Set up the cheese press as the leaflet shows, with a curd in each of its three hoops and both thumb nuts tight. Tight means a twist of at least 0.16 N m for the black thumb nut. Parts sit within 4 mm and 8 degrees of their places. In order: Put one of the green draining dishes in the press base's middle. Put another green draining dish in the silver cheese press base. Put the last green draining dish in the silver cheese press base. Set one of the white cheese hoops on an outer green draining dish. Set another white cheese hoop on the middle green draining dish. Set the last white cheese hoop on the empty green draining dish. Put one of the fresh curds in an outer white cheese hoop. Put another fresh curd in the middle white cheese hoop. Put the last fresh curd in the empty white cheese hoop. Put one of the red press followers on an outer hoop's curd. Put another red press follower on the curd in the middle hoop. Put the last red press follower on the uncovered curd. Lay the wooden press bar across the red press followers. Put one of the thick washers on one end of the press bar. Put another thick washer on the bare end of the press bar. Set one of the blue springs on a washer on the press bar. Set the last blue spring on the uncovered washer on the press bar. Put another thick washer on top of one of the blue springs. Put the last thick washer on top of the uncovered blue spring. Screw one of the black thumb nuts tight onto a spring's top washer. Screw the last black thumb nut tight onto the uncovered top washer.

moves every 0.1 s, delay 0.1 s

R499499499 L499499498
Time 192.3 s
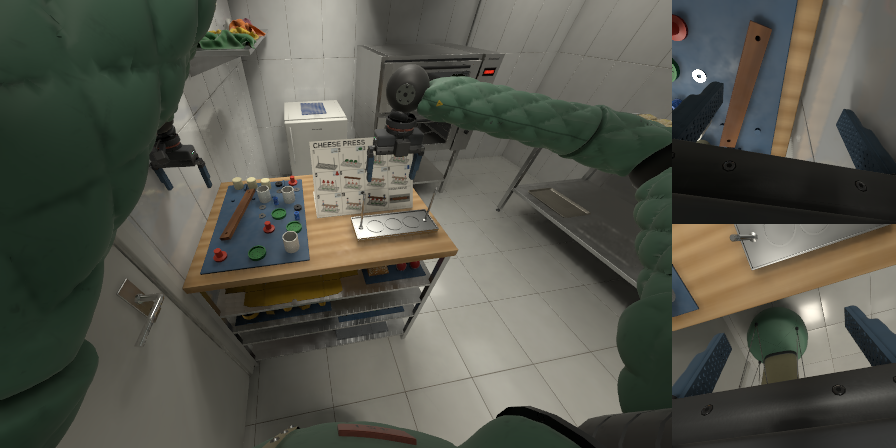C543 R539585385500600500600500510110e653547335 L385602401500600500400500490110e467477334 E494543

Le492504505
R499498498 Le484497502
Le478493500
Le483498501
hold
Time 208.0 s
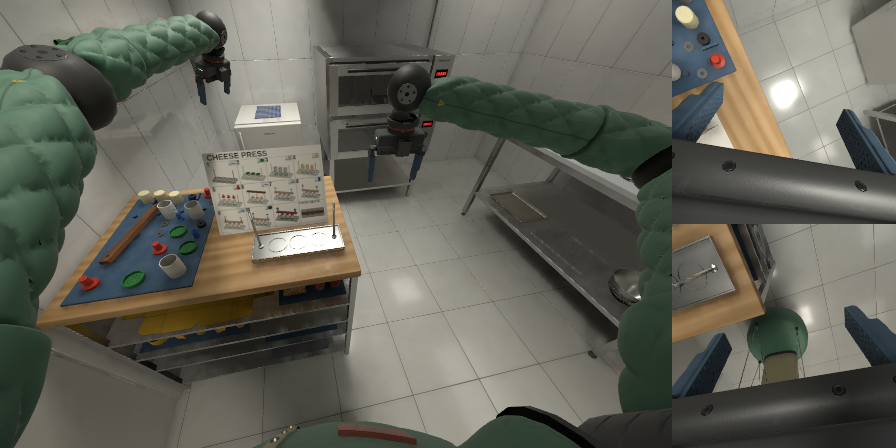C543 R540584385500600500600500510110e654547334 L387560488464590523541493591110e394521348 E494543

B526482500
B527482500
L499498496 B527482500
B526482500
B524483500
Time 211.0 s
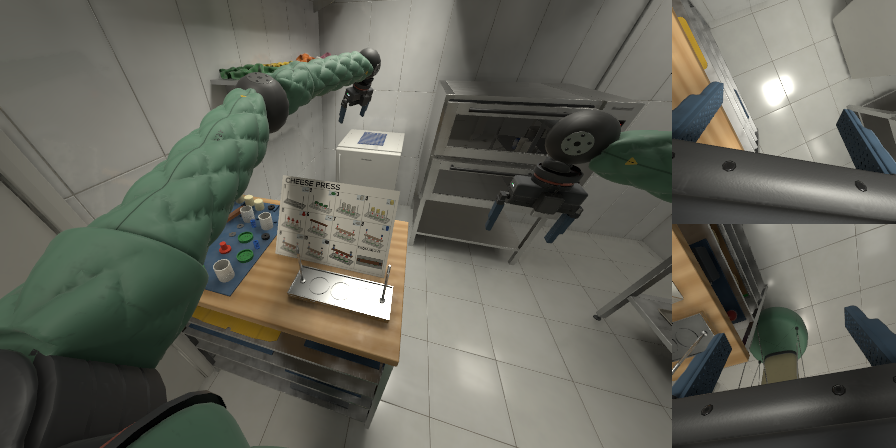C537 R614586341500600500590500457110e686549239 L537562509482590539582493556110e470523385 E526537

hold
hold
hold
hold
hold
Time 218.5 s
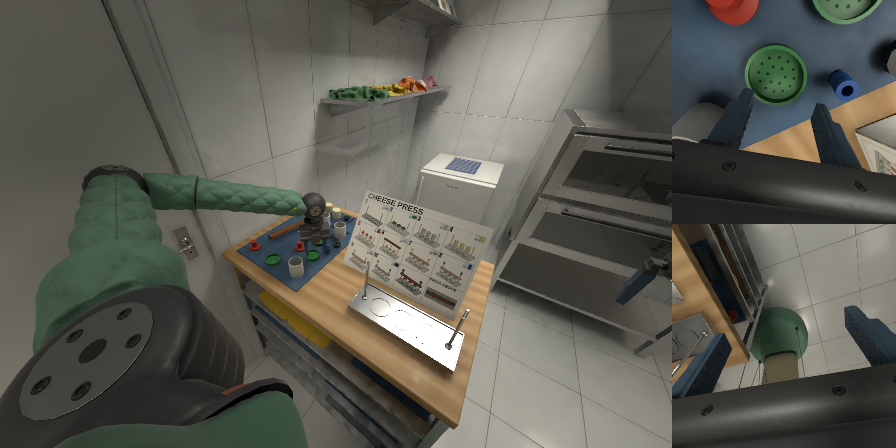C534 R643588305500600500574500433110e683551186 L481647416499600500598501518057e367558370 E542534

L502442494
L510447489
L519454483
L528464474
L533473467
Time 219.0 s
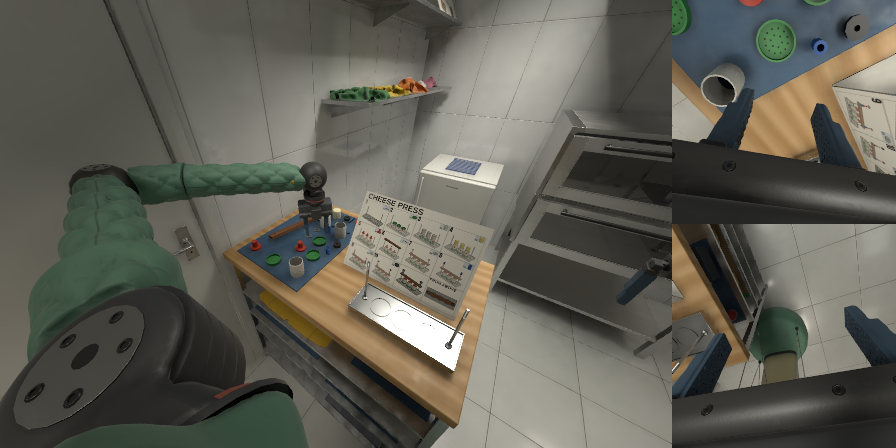C534 R643588305500600500574500433110e684551187 L485620413501600500598499518057e366556369 E542534

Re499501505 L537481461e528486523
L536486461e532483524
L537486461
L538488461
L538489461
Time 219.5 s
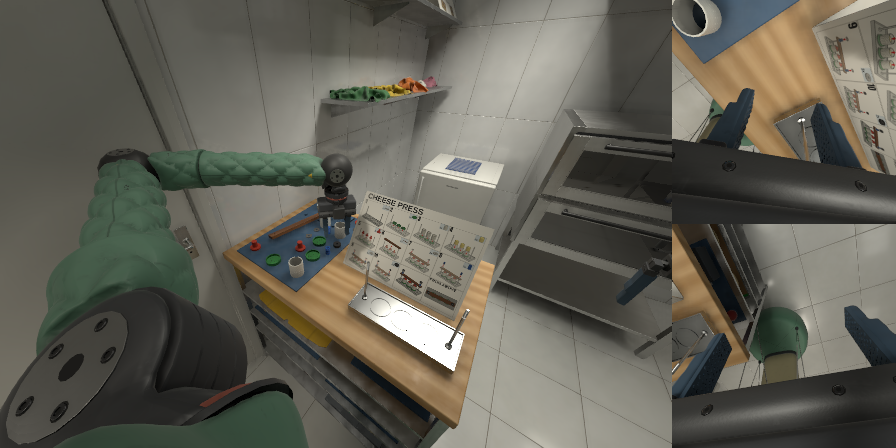C534 R643588305500600500574500433110e684551186 L503610394500600500598500518057e378550379 E542534

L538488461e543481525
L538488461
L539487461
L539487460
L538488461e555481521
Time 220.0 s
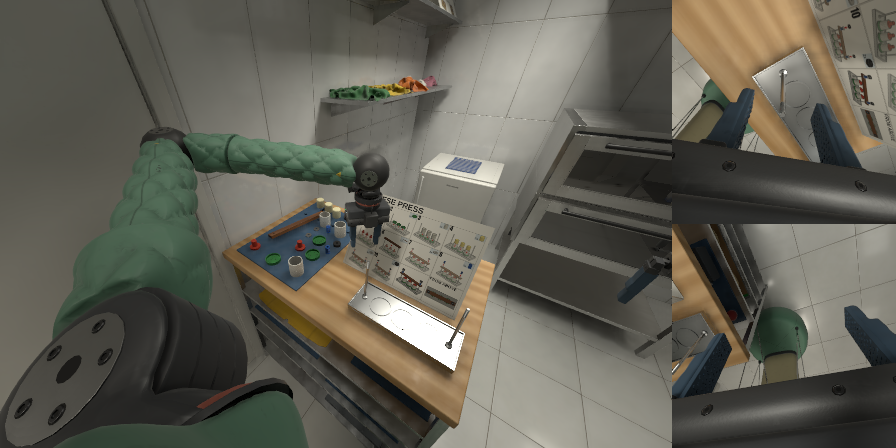C534 R643587305500600500574500433110e683550187 L523604374500600500598500518057e398540391 E542534

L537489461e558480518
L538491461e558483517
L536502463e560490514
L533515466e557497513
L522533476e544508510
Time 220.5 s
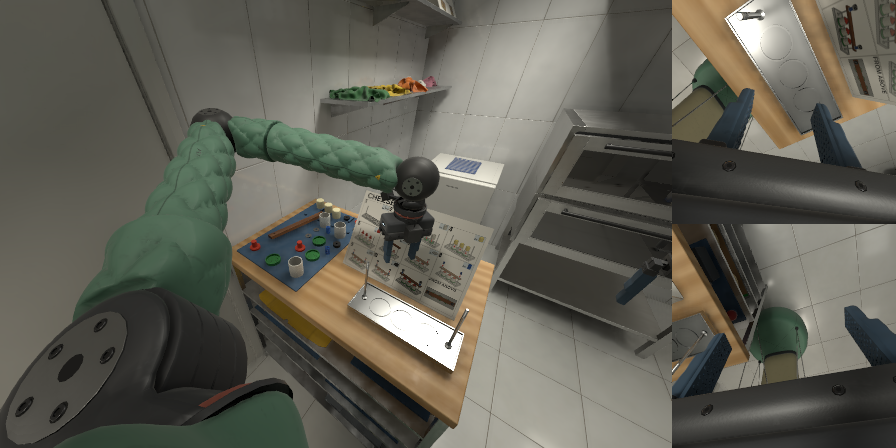C534 R642588305500600500574500433110e683551187 L543601355500600500598500518057e426531400 E542534

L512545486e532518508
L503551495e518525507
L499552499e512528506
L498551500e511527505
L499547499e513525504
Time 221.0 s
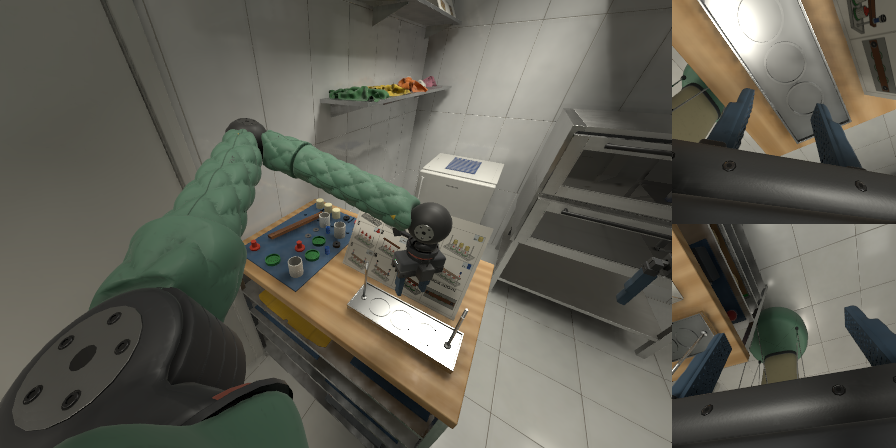C534 R642588305500600500574500433110e683551186 L550624348500600500598500518057e440540403 E542534

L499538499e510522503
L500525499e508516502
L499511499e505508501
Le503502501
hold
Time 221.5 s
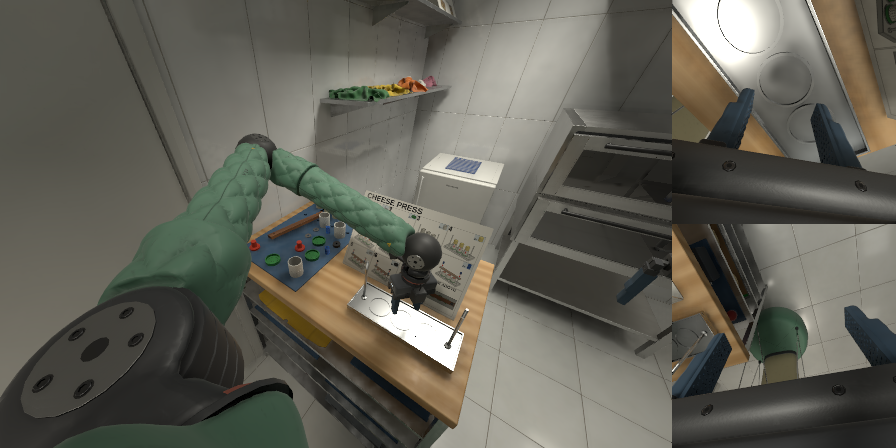C534 R642588305500600500574500433110e683551186 L550642347500600500598500518057e444548404 E542534

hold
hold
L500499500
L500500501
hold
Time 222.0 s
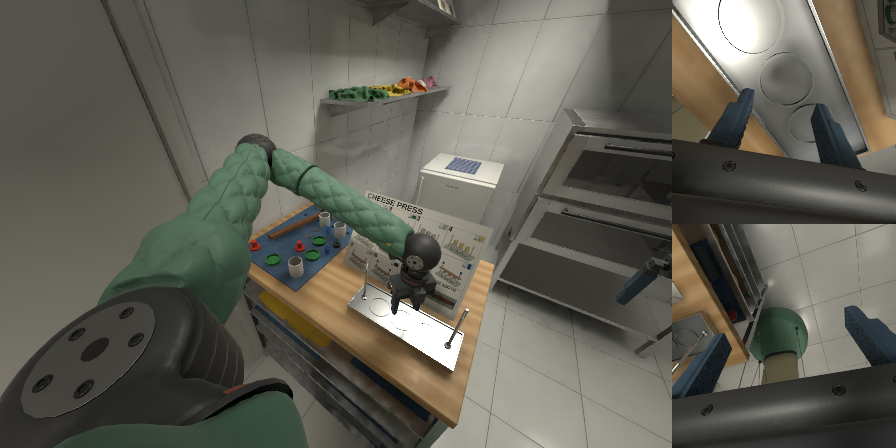C534 R642588305500600500574500433110e683551186 L550642348500600500598500518057e444548405 E542534

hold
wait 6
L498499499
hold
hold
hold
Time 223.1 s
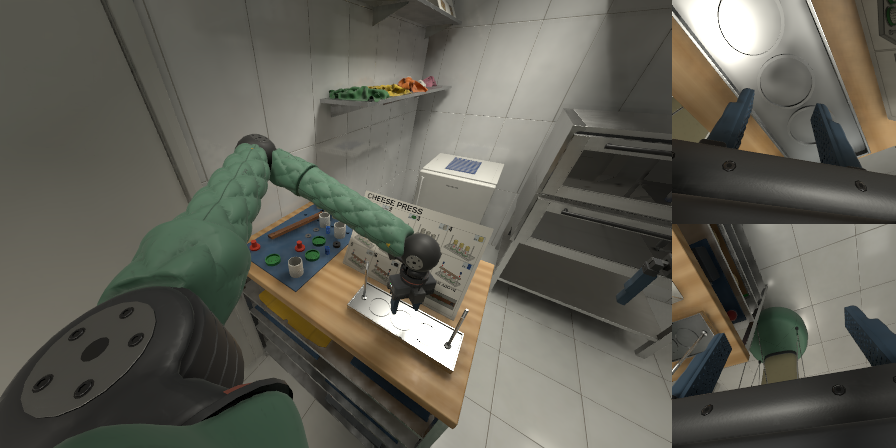C534 R642588305500600500574500433110e683551186 L550642348500600500598500518057e444548405 E542534

L499485499500500500518
L499469499
L499455499e495480498
L499447499e494475497
L499443499e495474496
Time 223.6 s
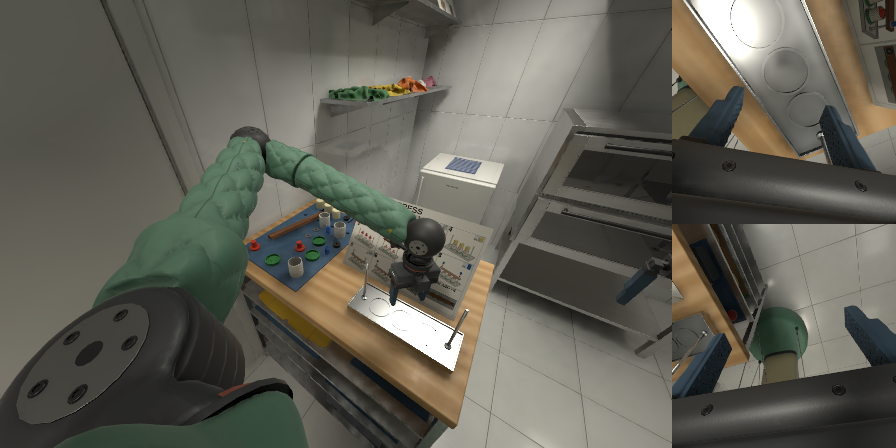C534 R642588305500600500574500433110e683551186 L549628348500600500598500518075e441543404 E542534

L498444501500501500500e494477495
L491449508500503500500e483482494
L482456517500504500500e471488492
L471476527500504500500e458501491
L463495535500504500500e449514490
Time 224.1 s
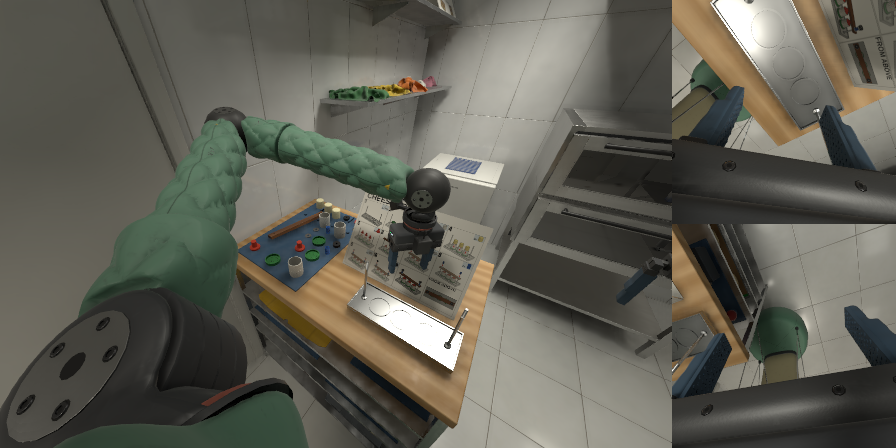C534 R642588305500600500574500433110e682551187 L545602353501600500599499514075e430531401 E542534

L459511539500504501500e448521489
L460516538500504501500e454520487
L463518536500504500500e458519485
L464517536500504500500e459518484
L463517535501504500500
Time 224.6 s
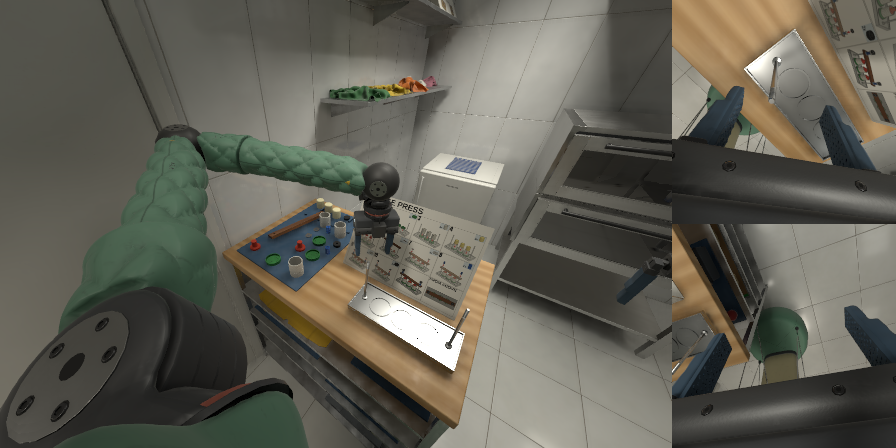C534 R643587305500600500574500433110e683550186 L525609373501600499600499506075e403540393 E542534

L462517536501504500500
L463517535501504501500
L463517535500504501500
L463517536500504500500
L462517537501504500500
